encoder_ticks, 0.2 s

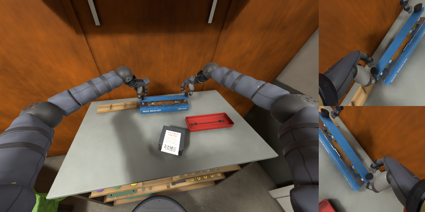R joints 89 34 -89 66 89 -53 1, 710 -183 126, 0 0 -100, 86 52 0, 37, tips 15 21 124, 24 73 126, 7 74 125, -10 41 63, -22 40 58. L joints 81 30 -77 80 62 -65 32, 677 110 127, 0 0 -100, -95 32 0, 38, tips 15 -20 125, 24 -73 125, 6 -73 125, -10 -40 64, -21 -39 59. Torso joints 630. Base. Head 0 43. Camera 133 0 547, 73 0 -68, 0 -100 0
3056,2440,1033,2799,3055,1450,2055,37,15,21,124,24,73,126,7,74,125,-10,41,63,-22,40,58,2970,2392,1171,2954,2751,1313,2416,38,15,-20,125,24,-73,125,6,-73,125,-10,-40,64,-21,-39,59,630,0,0,2048,2047,2538

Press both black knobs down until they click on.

3061,2440,1035,2800,3056,1444,2055,38,15,21,124,24,73,126,7,74,125,-10,41,65,-22,40,58,2976,2392,1174,2955,2755,1306,2414,38,15,-21,125,24,-73,125,6,-73,125,-10,-40,65,-21,-39,59,630,0,0,2048,2049,2537
